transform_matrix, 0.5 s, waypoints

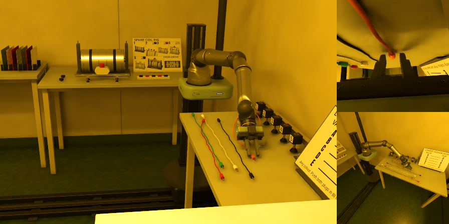R 892 67 840, 77 -5 -63, 6 100 0, 28. Base. Camera 2217 -485 1545, -93 12 -35, 12 99 2
matrix: -0.633 0.062 0.772 0.892 0.041 0.998 -0.046 0.067 -0.773 0.003 -0.634 0.840; gripper: 0.028
base: 0.000 0.000 0.000

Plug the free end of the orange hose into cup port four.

matrix: -0.630 0.062 0.774 0.895 0.042 0.998 -0.047 0.067 -0.776 0.003 -0.631 0.837; gripper: 0.000
